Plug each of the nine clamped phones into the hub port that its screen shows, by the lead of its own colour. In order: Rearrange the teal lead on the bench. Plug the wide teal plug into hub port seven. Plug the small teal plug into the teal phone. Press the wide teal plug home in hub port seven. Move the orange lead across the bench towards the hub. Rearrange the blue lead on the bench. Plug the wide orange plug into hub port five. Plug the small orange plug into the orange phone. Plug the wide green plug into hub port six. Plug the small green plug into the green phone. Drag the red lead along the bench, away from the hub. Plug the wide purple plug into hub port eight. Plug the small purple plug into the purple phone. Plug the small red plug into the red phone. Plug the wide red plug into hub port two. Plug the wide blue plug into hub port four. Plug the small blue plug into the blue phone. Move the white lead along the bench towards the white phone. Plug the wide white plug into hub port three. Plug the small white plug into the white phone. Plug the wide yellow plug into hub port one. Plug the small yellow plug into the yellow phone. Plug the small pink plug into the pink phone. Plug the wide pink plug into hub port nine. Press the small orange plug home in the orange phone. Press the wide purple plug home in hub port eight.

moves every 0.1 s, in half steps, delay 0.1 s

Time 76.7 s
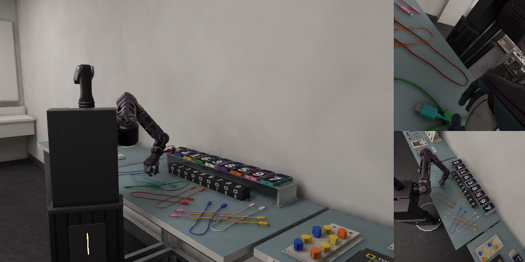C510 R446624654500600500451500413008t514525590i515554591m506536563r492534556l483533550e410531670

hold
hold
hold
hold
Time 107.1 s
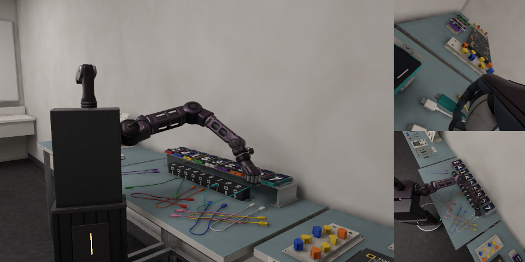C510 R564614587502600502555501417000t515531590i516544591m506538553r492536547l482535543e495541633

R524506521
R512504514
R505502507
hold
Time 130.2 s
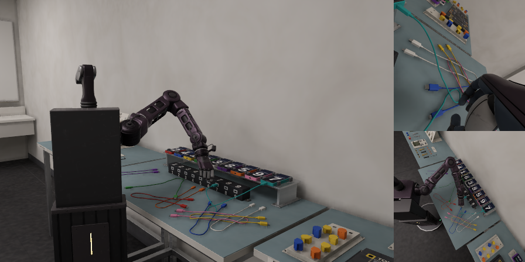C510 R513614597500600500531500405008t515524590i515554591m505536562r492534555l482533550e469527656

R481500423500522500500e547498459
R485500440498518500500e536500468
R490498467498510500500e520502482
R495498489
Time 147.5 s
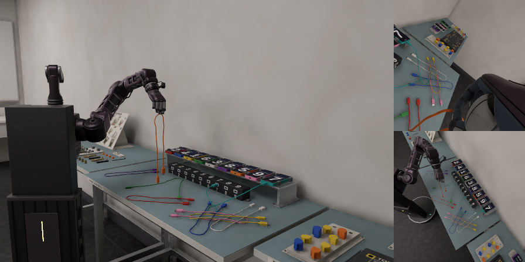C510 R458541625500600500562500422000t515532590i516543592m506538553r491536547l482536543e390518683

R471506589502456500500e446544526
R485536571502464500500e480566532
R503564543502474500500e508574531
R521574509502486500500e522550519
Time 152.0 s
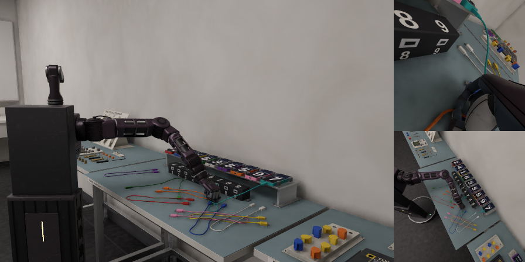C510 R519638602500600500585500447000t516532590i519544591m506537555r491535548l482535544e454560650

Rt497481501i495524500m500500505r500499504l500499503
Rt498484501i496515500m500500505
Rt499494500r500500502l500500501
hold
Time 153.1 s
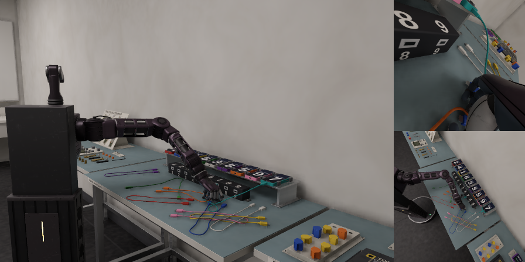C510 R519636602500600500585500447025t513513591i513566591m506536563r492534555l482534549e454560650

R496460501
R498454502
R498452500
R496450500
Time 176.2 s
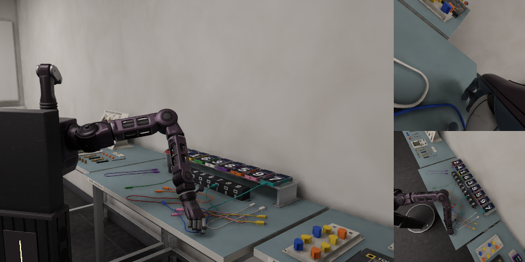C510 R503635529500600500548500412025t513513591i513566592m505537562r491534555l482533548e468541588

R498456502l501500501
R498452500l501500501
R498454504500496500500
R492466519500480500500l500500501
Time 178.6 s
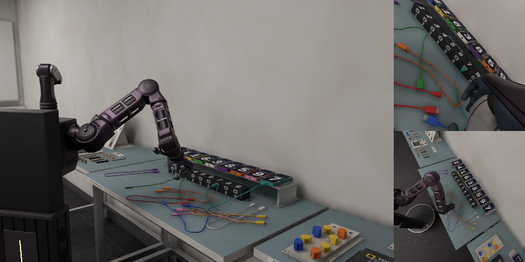C510 R486605585500600500559500581026t513513590i513565592m505536562r491534555l482533550e449514603

hold
R493502505500498500500t501505500i501494500
R471514525500492500500t501512500i501489500
R446528550500484500500t501511500
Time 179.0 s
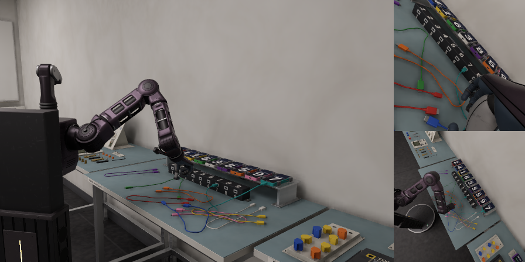C510 R485606586500600500558500582022t514515590i514563592m505536562r491534555l482533550e448514604

R429538566500478500500i501495500
R425542569500474500500t499497500i500498499
R434538560500478500500t500500499i501493497m500500498r500500499l501500499
R448528546500484500500t500499500i500499500m499500500r500499500l501500500e491512523
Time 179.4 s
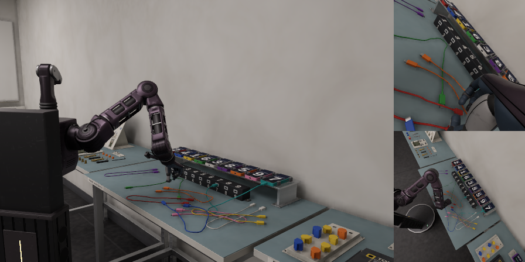C510 R471614600500600499543500590011t514522591i515555591m505536562r491534555l482533550e444517612

R469514524500490500500t501503500m500500501e497506510
Rt500503499i500499500m500500501
Rt500502500i500501500
hold
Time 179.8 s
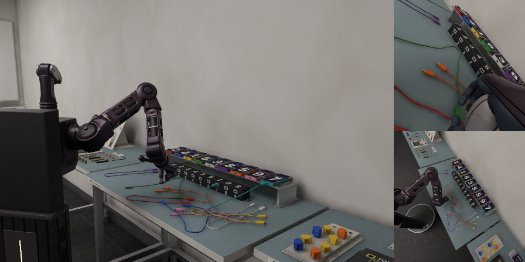C510 R466617605501600499538500593007t514525590i515553591m505536562r491533555l482533550e444518614

hold
hold
B504500500
B515501500
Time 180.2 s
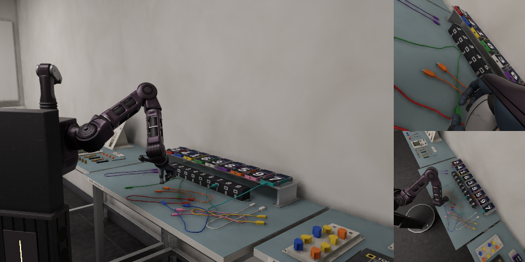C510 R466617605500600500538500593008t514525590i515554591m505536562r491533555l482533550e444518614

B531503500
B544505500
R499502512 B553505501
R498500504500500500500 B556505501
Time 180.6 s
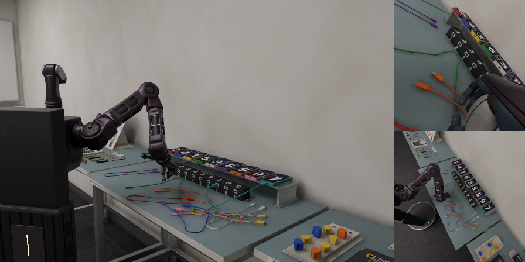C510 R467617622500600500538500593008t514525590i515554591m505536562r491533555l482533550e445518631

B553505500
B543504500
B530502500
B514501500
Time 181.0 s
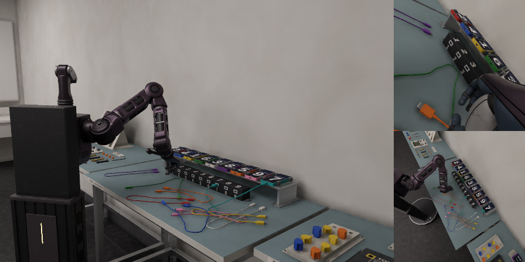C510 R468617642500600499538500593008t514525590i515554591m505536562r491533555l482533550e447518650

hold
hold
hold
R499500506
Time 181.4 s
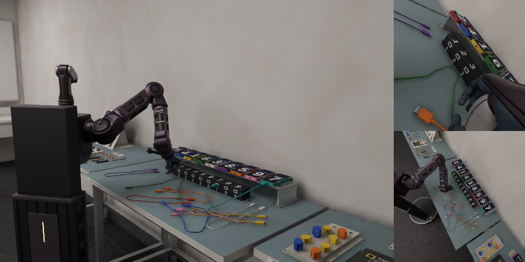C510 R468617641500600500538500593008t514525590i515554591m505536562r491533555l482533550e447518650

hold
hold
hold
R498524500
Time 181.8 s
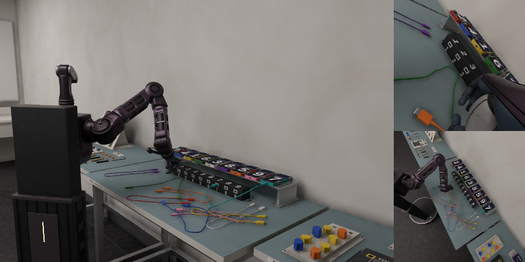C510 R468617642500600500538500593008t514525590i515554591m505536562r491533555l482533550e446518651

R498548500500502500500
R498556500
R498546500
R496526500
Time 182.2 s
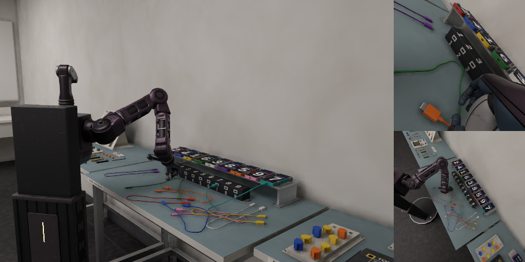C510 R468627642500600500539500592008t514525590i515554591m505536562r491533555l482533550e452527652

hold
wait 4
R498500498
hold
hold
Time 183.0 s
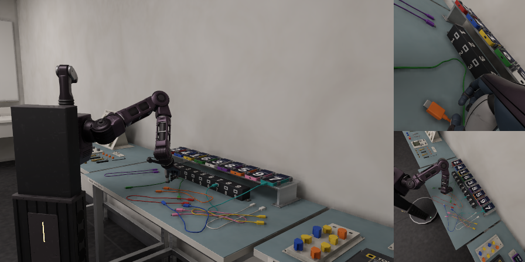C510 R468628642500600500539500592008t514525590i515554591m505536562r491533555l482533550e453528651

hold
R498514502
R498528502e517524492
R498534502
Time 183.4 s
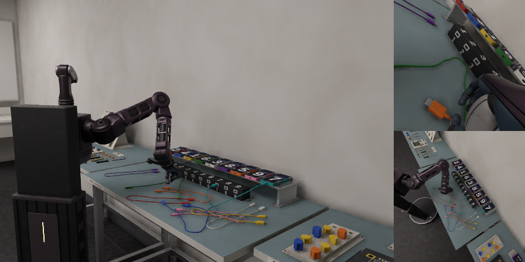C510 R468632642500600500539500592008t514525590i515554591m505536562r491533555l482533550e455531651

R498532500
R498526502
R498520500
R498510500
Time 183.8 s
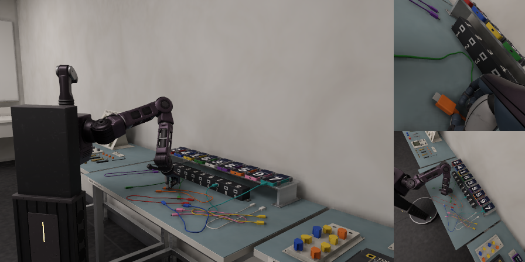C510 R468638642500600500539500592008t514525590i515554591m505536562r491533555l482533550e457536651

hold
hold
Rt500504500i500496500
hold
Ri500496500
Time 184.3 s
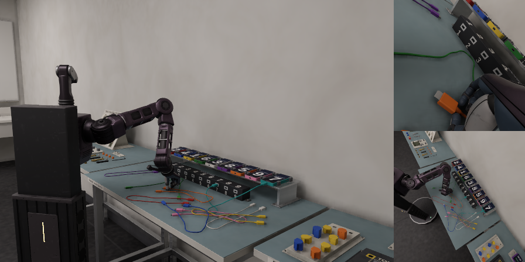C510 R468638642500600500539500592004t514527590i515551591m505536562r491533555l482533550e457537651

R496500501t500502500i500496500
Ri500496500
R498498500t500502500i500495500
Rt500503500i500495500
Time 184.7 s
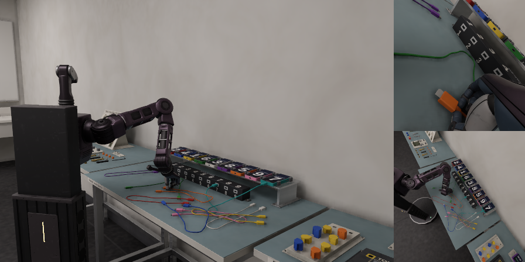C510 R468638642500600500539500592000t514529591i515547592m505536562r491533555l482533550e457537651

Rt500504500i501495500
R498500500t501502498i501498498
Rt501509495i502491494m500500498r500501498l500500499
Rt502515491i503486490m500500497r500500497l500500498
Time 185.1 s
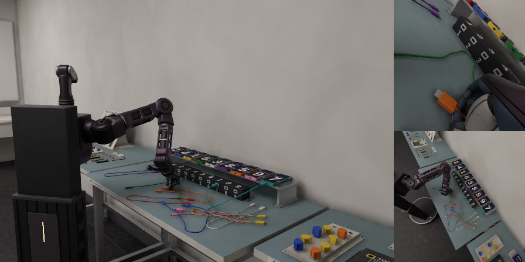C510 R468638642500600500539500592000t515531590i516545591m505536562r491534555l482533550e457537651

Rt502516491i503485490
Ri503486491m500500497r500500498l501500498
Rm500500497r500500498l501500498
Rr500500498
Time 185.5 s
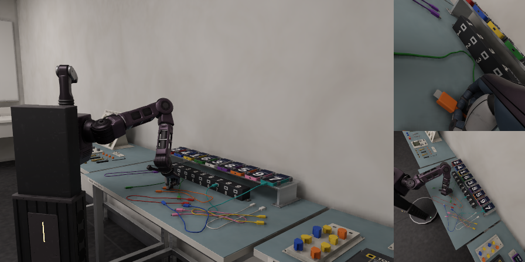C510 R468638642500600500539500592000t515532590i516544591m505536558r492534552l482533547e457537651

Rm500500497r500500498l500500498
R498496500
R498488500m500500498r500500498l500500498
R498478500
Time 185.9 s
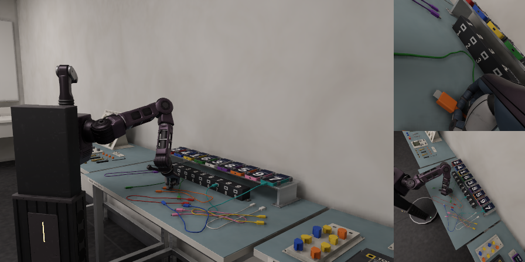C510 R468637642500600500539500592000t515532590i516544591m506536555r492533550l482533545e457536651

R498470500m500501498r500501498l500501498
R498466500
R498468500e491470495
R498474500
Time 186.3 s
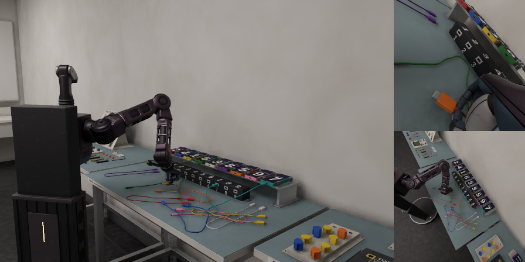C510 R468631642500600500539500592000t515532590i516544591m506537553r492534548l482534543e454530651

R498484500
Rr500501499l500501500
hold
hold
R502488498500514500500
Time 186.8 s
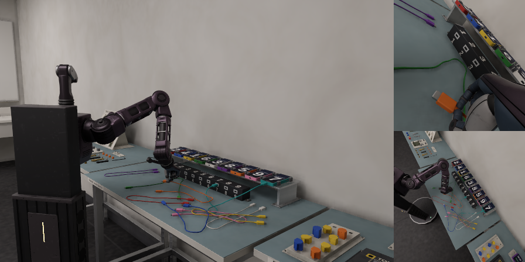C510 R468629642500600500539500592000t515532590i516544591m506537553r492535547l482535543e453528651

R504480497502530500500
R506482497502542498500
R508488497500550498500e473498527
R510494497500554500500e465506540
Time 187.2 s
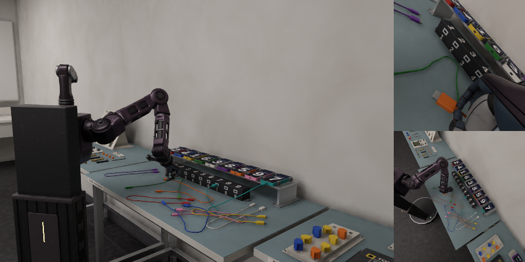C510 R469626642501600501559499581000t515532590i516544591m506537553r492535547l482535543e450525653

R510496497500556500500e462512544
R510496497502556498500
R508496497502556498500
R509498495500556498500
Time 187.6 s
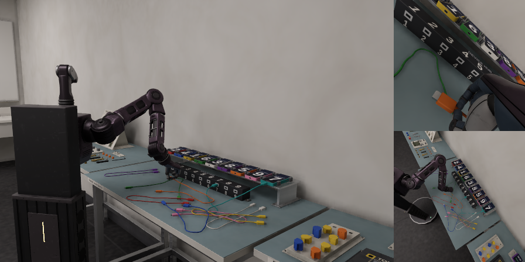C510 R472625641501600501587498549000t515532590i516544591m506537553r492535547l482535543e442525660

R511498495500554498500e472490515
R510498497502556500500e474488513
R510498497502556500500e472490515
R512498497502556498500e470496518
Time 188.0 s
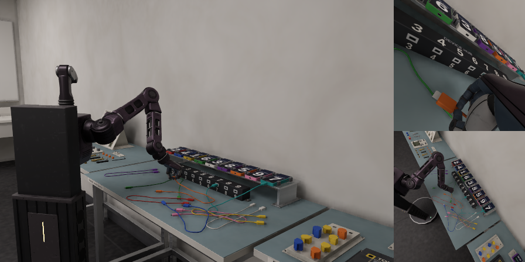C510 R475625640502600502600498510000t515532590i516544591m506537553r492535547l482535543e436523664

R512498499500554498500e470500518
R512498499500556500500e467504520
R514500500502556500500
R516500502502556500500
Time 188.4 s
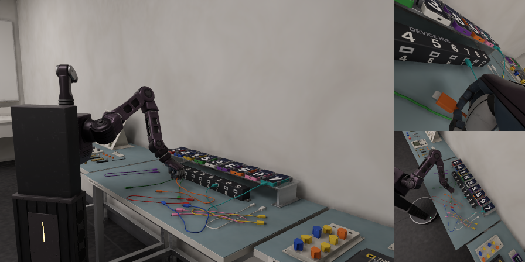C510 R478625640503600502595498469000t515532590i516544591m506537553r492535547l482535543e430524668

R518502504502556500500
R521504507502554500500
R529508512502554500500
R539514525502544500500
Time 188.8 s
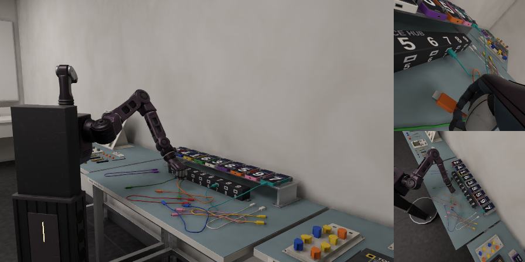C510 R483625642504600503574499433000t515532590i516544591m506537553r492535547l482535543e424532674

R548518534502532500500
R542518531500518500500
R531512524500508500500
R518506516
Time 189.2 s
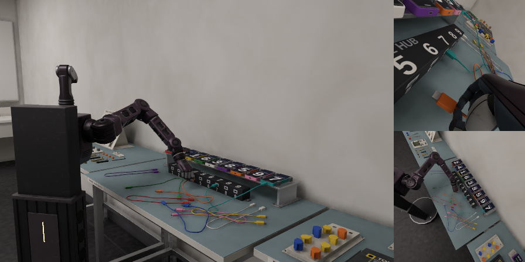C510 R492629648504600503559500419000t515532590i516544591m506537553r492535547l482535543e425543677

R513504512
hold
hold
hold
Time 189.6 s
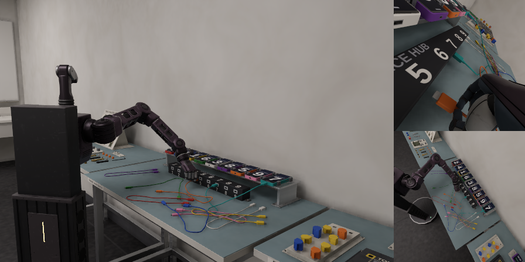C510 R495630651504600503559500419000t515532590i516544591m506537553r492535547l482535543e426545677

hold
hold
R498498498
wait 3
R500498502500502498500
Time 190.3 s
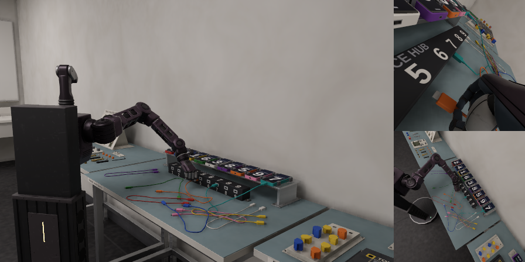C510 R495630650504600503559500419000t515532590i516544591m506537553r492535547l482535543e426544677

R500498504502502498500
R501498504
R504498502
R504498502
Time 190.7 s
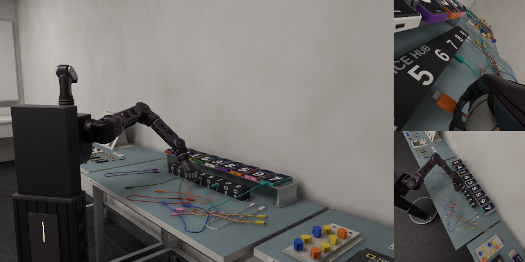C510 R495630652505600504558500419000t515532590i516544591m506537553r492535547l482535543e426545677

R504498502
R503498504
R503500504
R504500502
